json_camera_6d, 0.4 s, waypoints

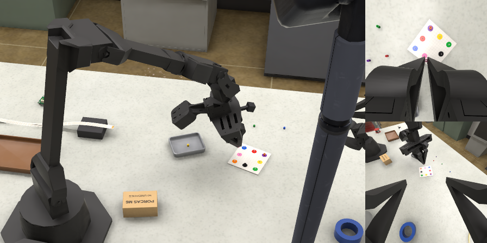R 302 5 1163, -66 12 74, 59 -54 61, 66. L 119 47 1347, 28 71 65, 10 65 -75, 4. Camera 967, -1 -75 -66
{"right": {"position": [0.302, 0.005, 1.163], "rotation": [-0.472, -0.836, -0.280, 0.586, -0.535, 0.609], "gripper": 0.066}, "left": {"position": [0.119, 0.047, 1.347], "rotation": [0.955, -0.277, -0.107, 0.103, 0.649, -0.754], "gripper": 0.004}}

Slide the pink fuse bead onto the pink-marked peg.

{"right": {"position": [0.302, 0.005, 1.162], "rotation": [-0.471, -0.836, -0.280, 0.586, -0.534, 0.609], "gripper": 0.066}, "left": {"position": [0.125, 0.056, 1.360], "rotation": [0.951, -0.285, -0.117, 0.103, 0.652, -0.751], "gripper": 0.000}}
